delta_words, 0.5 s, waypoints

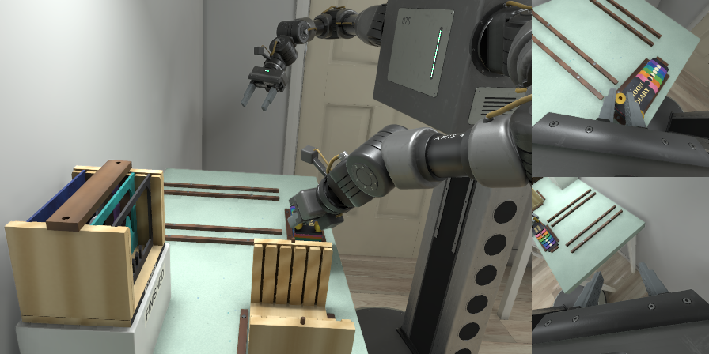R -17 274 1266, -39 71 -59, -84 -1 54, 63. L 90 386 746, -35 71 61, 87 0 50, 17. Camera 441, 2 37 93, 100 -6 0

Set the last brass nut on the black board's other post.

R right 0 L right 0 tipaway 0 open 12
